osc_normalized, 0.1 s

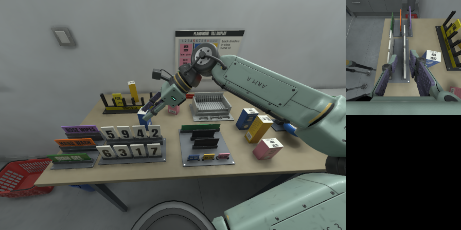R 561 92 190, -5 72 -69, 100 6 0, 30. Base. Camera 241 1 454, 76 1 -65, 1 -100 0

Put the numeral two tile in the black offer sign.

[0.000, 0.000, 0.000, 0.000, 0.000, 0.000, 0.50, 0.011, -0.040, 0.001]
